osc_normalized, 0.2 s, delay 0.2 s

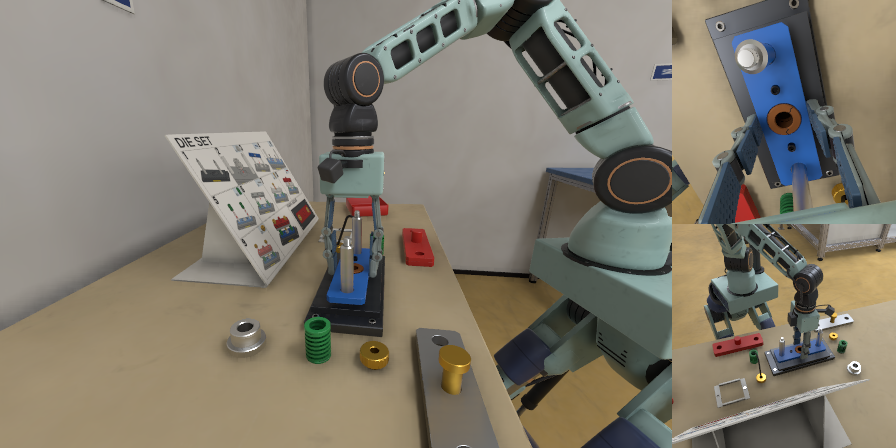R 505 -1 53, 0 0 -100, 97 -23 0, 55. Base. Camera 565 467 272, -7 -95 -30, -100 7 -1

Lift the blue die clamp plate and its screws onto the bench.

[-0.001, -0.001, 0.013, 0.000, 0.000, 0.000, 0.34, 0.000, 0.000, 0.000]
